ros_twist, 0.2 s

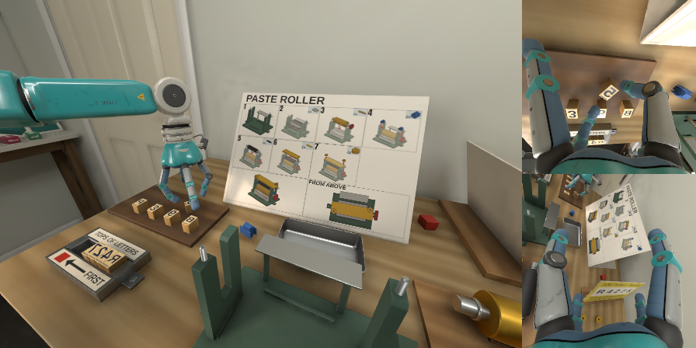R 419 -253 310, 47 75 -47, 83 -55 -5, 126, tips 0 -73 123, 72 0 123, 0 72 123, -72 0 123. L 468 325 53, -11 -11 -99, 74 -67 -1, 44, tips 0 29 124, 95 0 110, 0 -29 123, -95 0 110. Camera 162 32 295, 84 31 -44, 35 -94 0

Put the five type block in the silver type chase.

right_twist: {linear: {x: 0.000, y: 0.000, z: 0.000}, angular: {x: 0.00, y: 0.00, z: 0.00}}
right_gripper: {position: 0.126}
right_thumb: {thumb_x: 0.000, thumb_y: 0.000, thumb_z: 0.000}
right_index: {index_x: 0.000, index_y: 0.000, index_z: 0.000}
right_middle: {middle_x: 0.000, middle_y: 0.000, middle_z: 0.000}
right_ring: {ring_x: 0.000, ring_y: 0.000, ring_z: 0.000}
left_twist: {linear: {x: -0.005, y: -0.004, z: -0.032}, angular: {x: 0.00, y: 0.00, z: 0.05}}
left_gripper: {position: 0.039}
left_thumb: {thumb_x: 0.000, thumb_y: -0.030, thumb_z: -0.005}
left_index: {index_x: 0.000, index_y: 0.000, index_z: 0.000}
left_middle: {middle_x: 0.000, middle_y: 0.021, middle_z: 0.000}
left_ring: {ring_x: 0.000, ring_y: 0.000, ring_z: 0.000}
